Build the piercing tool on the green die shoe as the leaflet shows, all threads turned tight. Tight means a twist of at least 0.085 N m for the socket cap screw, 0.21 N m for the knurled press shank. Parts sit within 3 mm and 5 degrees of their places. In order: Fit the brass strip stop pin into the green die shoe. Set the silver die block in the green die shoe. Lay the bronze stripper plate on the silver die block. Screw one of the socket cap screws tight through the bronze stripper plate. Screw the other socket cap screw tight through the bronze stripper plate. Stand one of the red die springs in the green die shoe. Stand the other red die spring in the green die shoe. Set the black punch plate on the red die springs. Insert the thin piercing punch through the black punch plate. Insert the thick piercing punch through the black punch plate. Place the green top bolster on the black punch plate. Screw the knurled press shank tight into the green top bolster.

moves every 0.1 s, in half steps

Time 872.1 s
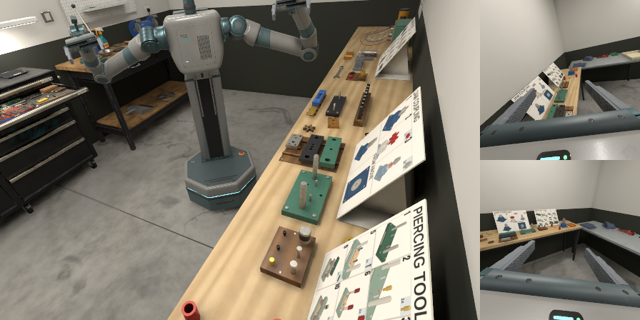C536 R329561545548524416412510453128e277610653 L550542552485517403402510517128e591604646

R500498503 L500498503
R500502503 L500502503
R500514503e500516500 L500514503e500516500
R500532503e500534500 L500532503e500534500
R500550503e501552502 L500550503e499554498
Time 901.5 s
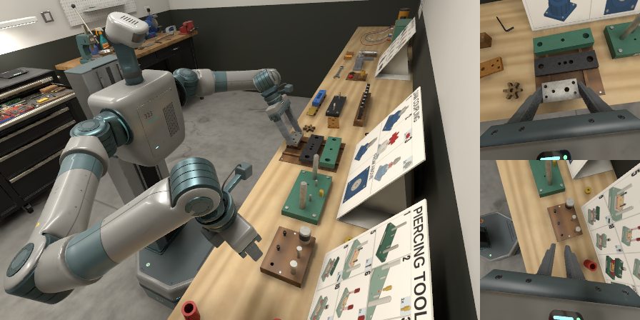C536 R497626336527594521562500421023e403601316 L546646481544587477455500411090e525615576

L464458382e561448366
L459472366e559438353
L455480358e551426349
L454484357e541422349
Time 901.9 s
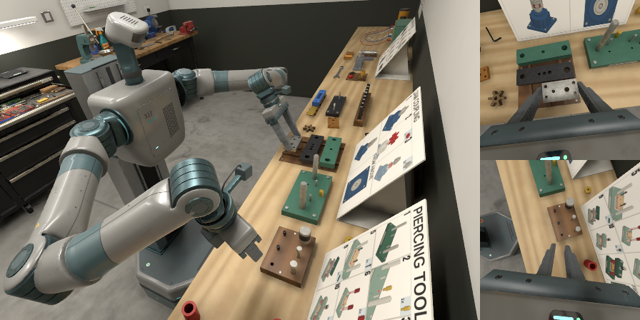C536 R497627336527594521562500421023e403601316 L541642462544587477455500411090e534607555

L456484355e529426343
L457484357e518442341
L456484355e509446343
L456486355e499448346
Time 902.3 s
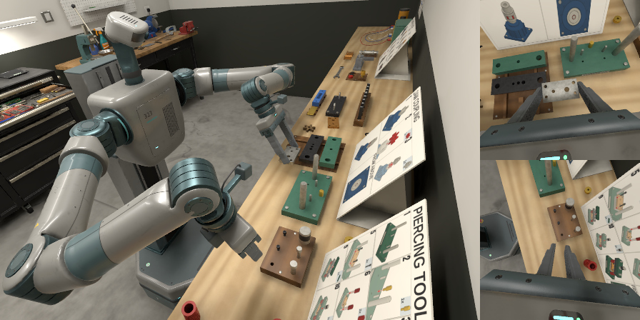C536 R497626336527594521562500421023e403600316 L535640440544587478455500411090e538597531

L458488359e491456352
L466488363e483468358
L491490379
L520494397
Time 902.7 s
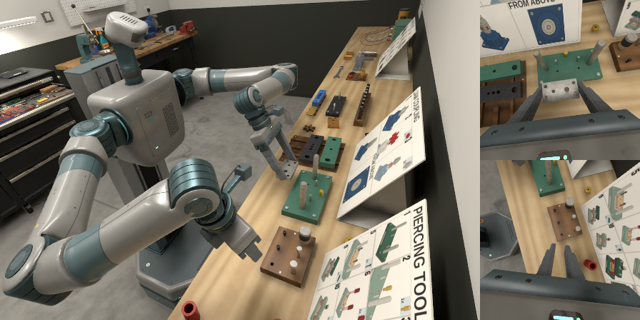C536 R497626336527594521562500421023e403600316 L530639418544587478455500411090e537591509

L548500424
L565502443
L570504457
L569504465
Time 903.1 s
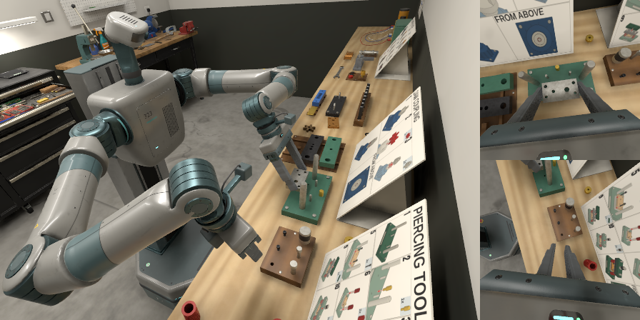C536 R497626336527594521562500421023e403600316 L538640407544587477455500411090e535592502

L550502477
L532498489
hold
L505494504499500498500
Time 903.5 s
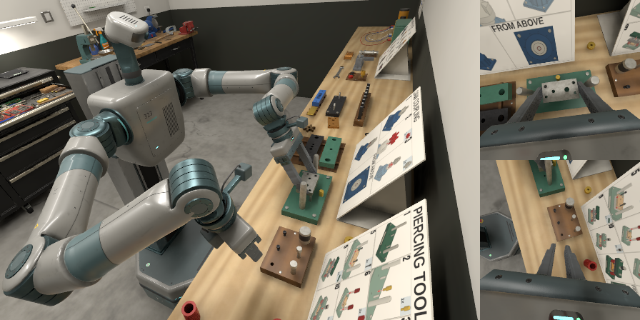C536 R497626336527594521562500421023e403600316 L544641404544587477454500411090e535592501

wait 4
L498496504
hold
hold
L501500504
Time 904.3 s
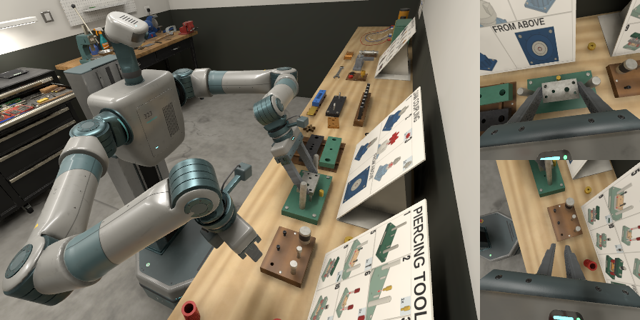C536 R497626336527594521562500421023e403600316 L544641404544587477455500411090e535592502

L502506506
L502512506
L501516504
L500526503
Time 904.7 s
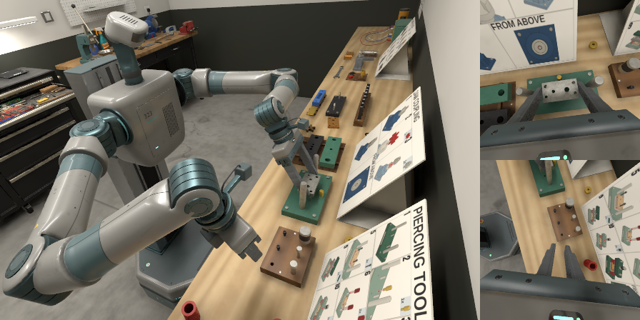C536 R497626336527594521562500421023e403600316 L545643404544586477454499411090e535594502

L498534501
L498536504
L498530504
hold
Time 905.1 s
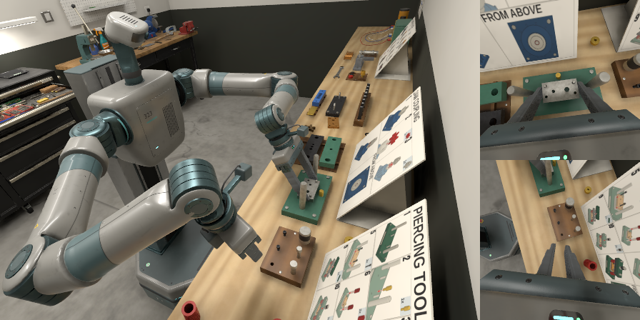C536 R497627336527594521562500421023e403600316 L545648404544587477454499411090e535597502

L498508504
hold
hold
L500502503502500499510
L500502503502500499507
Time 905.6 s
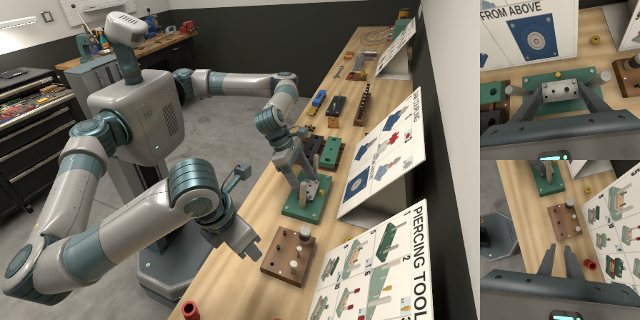C536 R497626336527594521562500421023e403600316 L545649404544587477454500411098e535598502

hold
hold
hold
hold
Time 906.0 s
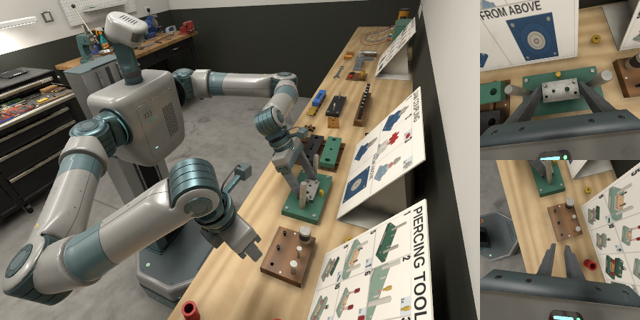C536 R497626336527594521562500421023e403600316 L545649404545587477454500411097e535598502

hold
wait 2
L478482514
L455466527
L435450537
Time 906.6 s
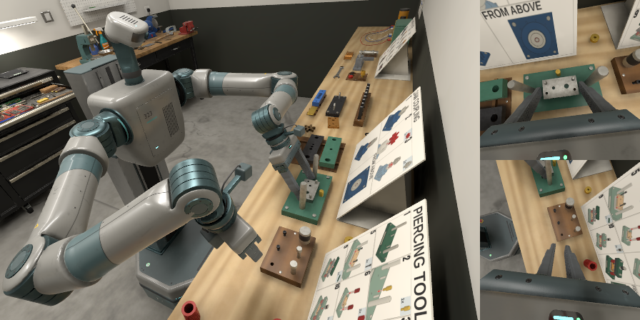C536 R497627336527594521562500421023e403600316 L542647406545586477454500411097e535597502

L428446547498496501500e504468515
L446452568498486504500
L470462590496474508494
L502476609495462514500e512482569
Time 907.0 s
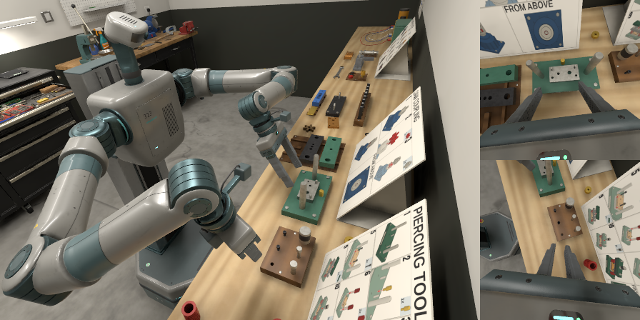C536 R497626336527594521562500421023e403600316 L534640416545587479461498408091e536593506

L524488618494456515491e512476586
L538496619495450516500e512478596
L542500619493450518500e508486597
L545502619493450518500
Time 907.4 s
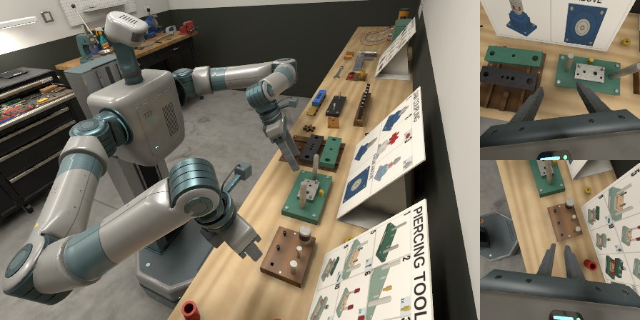C536 R497626336527594521562500421023e403600316 L539639433542590487485492401085e538590520

L545502619493450518500
L546502618494450515500
L548502617494450515497
L550502615494450515497
